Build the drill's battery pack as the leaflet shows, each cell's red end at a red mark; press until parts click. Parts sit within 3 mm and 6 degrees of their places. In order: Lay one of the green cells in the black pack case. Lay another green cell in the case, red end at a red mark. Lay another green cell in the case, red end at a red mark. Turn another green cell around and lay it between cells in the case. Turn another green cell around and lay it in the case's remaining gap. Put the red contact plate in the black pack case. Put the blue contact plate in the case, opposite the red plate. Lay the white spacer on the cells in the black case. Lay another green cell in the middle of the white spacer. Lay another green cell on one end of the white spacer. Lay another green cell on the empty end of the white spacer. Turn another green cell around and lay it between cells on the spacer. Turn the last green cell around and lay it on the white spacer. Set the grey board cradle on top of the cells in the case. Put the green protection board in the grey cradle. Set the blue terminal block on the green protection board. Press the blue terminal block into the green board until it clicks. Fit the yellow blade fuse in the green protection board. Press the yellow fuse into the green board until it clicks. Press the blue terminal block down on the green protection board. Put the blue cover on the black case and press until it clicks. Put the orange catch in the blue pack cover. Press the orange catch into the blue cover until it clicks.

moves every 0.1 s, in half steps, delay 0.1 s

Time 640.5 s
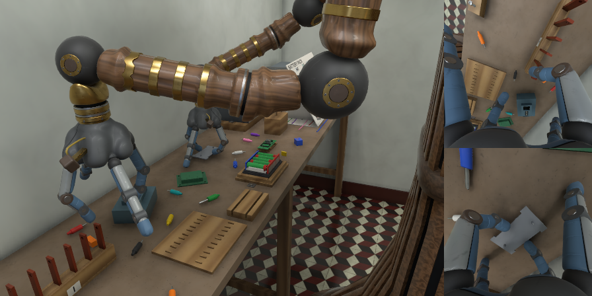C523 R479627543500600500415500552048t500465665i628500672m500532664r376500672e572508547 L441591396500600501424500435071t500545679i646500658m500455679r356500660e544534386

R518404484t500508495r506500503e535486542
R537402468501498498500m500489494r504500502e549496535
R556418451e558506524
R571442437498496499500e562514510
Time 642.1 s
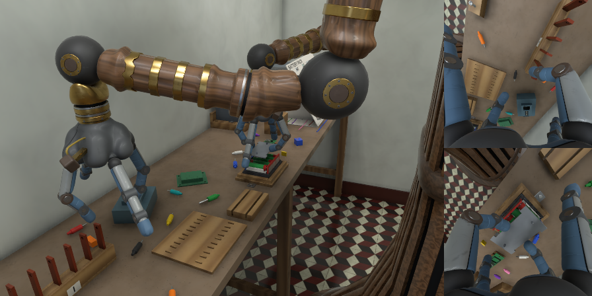C523 R527609500500600500412499547048t500465665i624500674m500532664r384500677e614516552 L441591396500600501424500435071t500545679i646500658m500455679r356500660e544534386

hold
hold
Rt500507496
Rm500490495
Rm500491495
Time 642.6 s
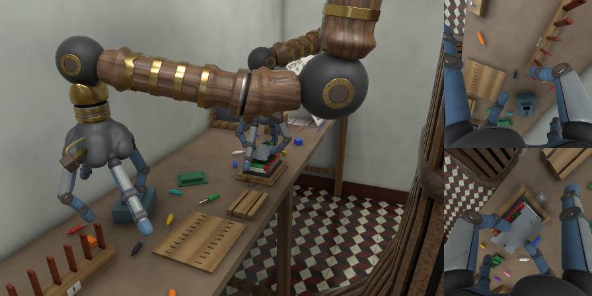C523 R527611499500600500412500547048t500465665i624500674m500533664r384500677e614516551 L441591396500600501424500435071t500545679i646500658m500455679r356500660e544534386

Rt500506496
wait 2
R500506500
R500512500501498498500
R500516500
R500518500
